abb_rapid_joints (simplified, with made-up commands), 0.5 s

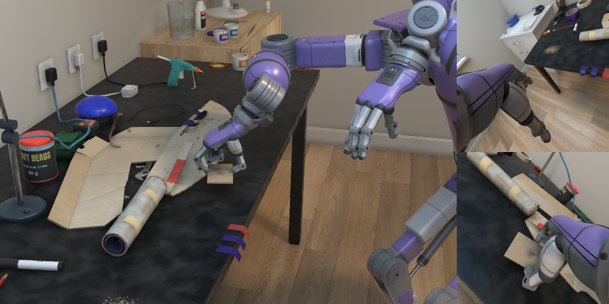R joints 119 50 -88 106 46 -85 87, 599 -230 41, 1 -1 -100, 88 -48 1, 34, tips 15 13 111, 16 80 111, 6 45 65, -10 42 57. L joints 143 53 -75 117 76 -99 70, 517 188 259, 0 0 -100, -99 -17 0, 96, tips 15 12 123, 21 -106 124, 4 -106 125, -13 -107 122. Torso joints 263. Camera 1258 971 701, -45 -80 -40, -87 50 -1
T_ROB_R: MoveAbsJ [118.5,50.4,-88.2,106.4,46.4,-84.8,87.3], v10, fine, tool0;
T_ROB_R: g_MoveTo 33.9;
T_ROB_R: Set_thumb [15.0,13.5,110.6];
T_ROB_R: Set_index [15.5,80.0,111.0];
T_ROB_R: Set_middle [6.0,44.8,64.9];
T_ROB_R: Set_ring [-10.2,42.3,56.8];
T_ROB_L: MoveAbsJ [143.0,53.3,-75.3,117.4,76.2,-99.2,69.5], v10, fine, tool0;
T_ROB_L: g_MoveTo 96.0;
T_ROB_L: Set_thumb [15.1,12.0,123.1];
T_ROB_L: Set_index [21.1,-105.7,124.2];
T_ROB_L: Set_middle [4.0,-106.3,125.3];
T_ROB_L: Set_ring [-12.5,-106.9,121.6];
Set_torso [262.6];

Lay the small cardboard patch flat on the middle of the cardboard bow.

T_ROB_R: MoveAbsJ [120.5,64.4,-84.5,114.0,46.3,-87.9,84.4], v300, fine, tool0;
T_ROB_R: g_MoveTo 18.9;
T_ROB_R: Set_thumb [14.9,17.7,109.8];
T_ROB_R: Set_index [16.1,75.3,110.1];
T_ROB_R: Set_ring [-10.2,42.3,56.7];
